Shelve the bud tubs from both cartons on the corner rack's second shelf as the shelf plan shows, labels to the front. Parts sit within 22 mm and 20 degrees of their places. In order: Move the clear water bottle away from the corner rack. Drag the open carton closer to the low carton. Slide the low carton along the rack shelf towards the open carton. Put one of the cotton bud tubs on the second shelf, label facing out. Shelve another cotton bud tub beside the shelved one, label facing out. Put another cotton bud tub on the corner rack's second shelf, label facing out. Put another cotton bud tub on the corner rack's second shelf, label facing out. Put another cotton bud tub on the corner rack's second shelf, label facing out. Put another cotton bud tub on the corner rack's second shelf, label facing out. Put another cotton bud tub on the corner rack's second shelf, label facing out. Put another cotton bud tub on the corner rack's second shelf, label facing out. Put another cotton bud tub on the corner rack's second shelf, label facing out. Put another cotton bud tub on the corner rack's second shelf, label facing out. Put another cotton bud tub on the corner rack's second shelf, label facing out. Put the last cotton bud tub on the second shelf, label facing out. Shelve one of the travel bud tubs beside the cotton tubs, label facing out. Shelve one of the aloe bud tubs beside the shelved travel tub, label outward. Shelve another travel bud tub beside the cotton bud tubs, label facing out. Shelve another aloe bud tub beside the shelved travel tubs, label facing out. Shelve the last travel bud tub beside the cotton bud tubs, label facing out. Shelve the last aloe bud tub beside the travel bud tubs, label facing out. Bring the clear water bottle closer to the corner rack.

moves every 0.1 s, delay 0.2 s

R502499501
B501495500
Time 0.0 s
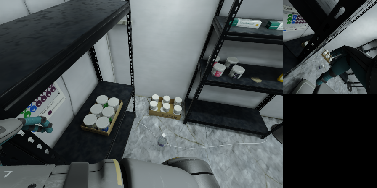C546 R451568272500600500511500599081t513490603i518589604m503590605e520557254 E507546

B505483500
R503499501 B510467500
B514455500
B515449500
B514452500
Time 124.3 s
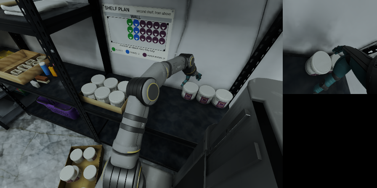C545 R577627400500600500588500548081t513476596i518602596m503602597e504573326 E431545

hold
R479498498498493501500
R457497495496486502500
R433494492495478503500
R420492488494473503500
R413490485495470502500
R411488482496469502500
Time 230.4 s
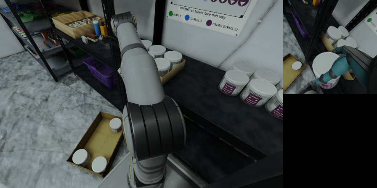C547 R490586371478597488533519592081t513490603i517592602m503590605e508549277 E452547

R585472477506511511500e502503480
R587479479509513511500e501502484
R589485480512514511500e501502488
R589494483515516510500
R589503486518518510500
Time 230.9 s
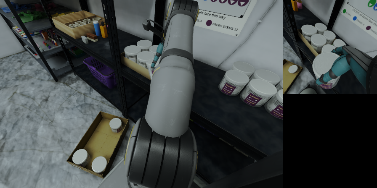C547 R522574363462592499543519588081t512490603i518592602m503591605e510550267 E452547

R584515490520519509500
R576528494521519508500
R559539497518516505500
R537546499512511503500t501517503i499491503
R517540500
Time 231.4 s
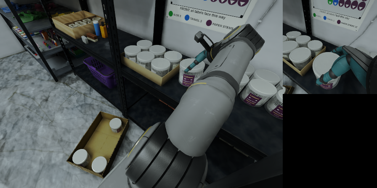C547 R552576359453584528560506580081t512490603i518592602m503591605e512551264 E452547

R505527501
hold
hold
hold
hold
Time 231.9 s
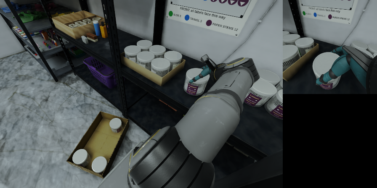C547 R562590359454579542567500574081t512490603i518593602m503591605e513552263 E452547

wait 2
R500504500501500501500
R500510500502500503500
R500515500503500504500
R500515500504500504500
R500511500
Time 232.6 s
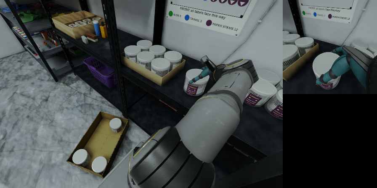C547 R562591359453578542567500574081t512490603i518593602m503591605e513552263 E452547

hold
R499503501
hold
hold
hold
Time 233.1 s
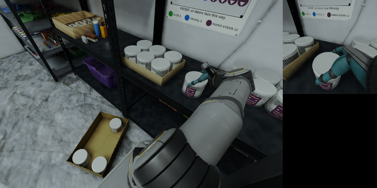C547 R562594360451574545567500574081t514491603i518593602m503590605e515552262 E452547

Rt499508502i500495502m500495501
Rt499500500i500500501m500500501
Rt500499500i500501499m500501499
Rt500499500i500501499m500501499
Rt500499500i500501499m500502498
Rt499499499i500502498m500503498
Rt498493496i500508494m500508495
Rt501486491i500512491m500512492
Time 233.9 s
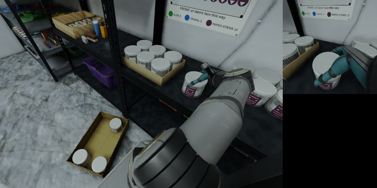C547 R562595360450574545567500574081t515486602i518596601m503593604e515552262 E452547

Rt499488493i500509494m500508495
Rt498495496i500503498m500503497
Rt498501500i500498502
Rt499502500i500496503
hold
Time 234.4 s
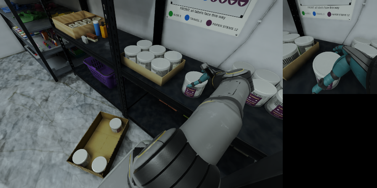C547 R562595360451575545567500574081t514474595i518606593m503603597e515552262 E452547

hold
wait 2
R502496499
R505489495
R509481492
R511476490499501500500
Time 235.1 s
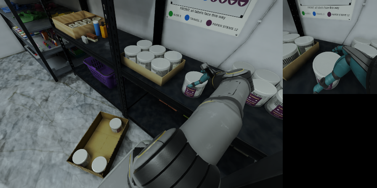C547 R562595360451575545567500574081t513476595i518602596m503603597e515552262 E452547

R509473492495505496500
R502471497488513489500
R496471502481520484500
R492472506477524481500
R491477508474526481500
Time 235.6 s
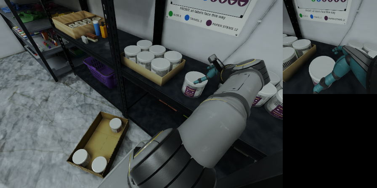C547 R565586356455578543570501571081t513476595i518602596m503603597e512552262 E452547

R491484510472526482500
R491491510471527484500
R492495511470527486500
R493497509475523489500
R496498506484515493500
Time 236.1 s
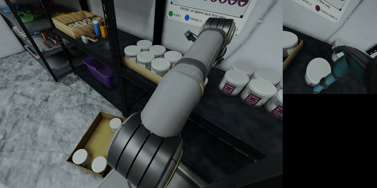C547 R563579358488597521590502544081t513476595i518602596m503603597e505550270 E452547

R498499503
hold
hold
hold
R499515501499500500500
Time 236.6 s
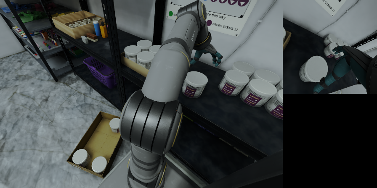C547 R562578360500600501597500524081t513476595i518602596m503603597e508549280 E452547

R499529502
R499539502
R500540501
R500535501
R500528500i500497502m501498502
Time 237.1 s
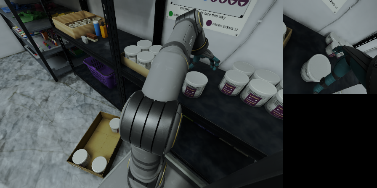C547 R562585360500600500597500524081t513476595i518602596m503603597e507549279 E452547

R499518500t500502502i500495504m501496504
R499510500i500495503m500496503
Rt500502502i500494504m500495504
Rt500502501i500494503m500494503
Rt500503502i500495503m500494503
